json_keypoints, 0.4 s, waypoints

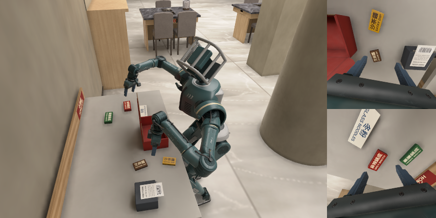R 472 -338 952, 24 -11 -97, 69 71 9, 78. L 381 271 965, 16 -2 -99, 23 97 1, 78. Base. Camera 479 1028 1810, -16 -78 -61, -98 20 -1
{"right": {"points": [443.5, -325.1, 1068.2, 438.0, -372.7, 947.8, 506.0, -302.8, 956.8]}, "left": {"points": [361.7, 273.7, 1083.6, 392.5, 318.4, 965.9, 370.0, 223.0, 964.6]}, "base": [0.0, 0.0, 0.000]}

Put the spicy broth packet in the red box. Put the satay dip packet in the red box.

{"right": {"points": [481.2, -360.5, 1024.1, 445.0, -384.3, 901.9, 538.0, -353.8, 907.7]}, "left": {"points": [285.2, 231.7, 979.6, 302.8, 277.3, 859.5, 269.2, 185.2, 859.7]}}
